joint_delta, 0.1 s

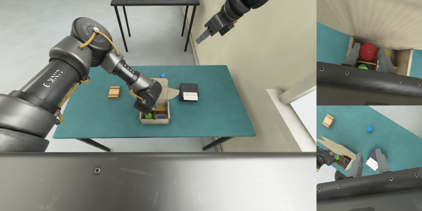R joints 127 35 -121 102 -45 15 118, 611 -187 424, 36 35 -86, 71 -70 1, 30. L joints 90 -6 -131 110 -68 -44 30, 488 60 110, 56 1 -83, 0 -100 -1, 43. Torso joints 817. Base. Head 0 60. Camera 117 -1 716, 50 0 -87, 0 -100 0

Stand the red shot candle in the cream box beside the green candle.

R501500500500499502500500 L448518510460506466450491 T499 B500500500
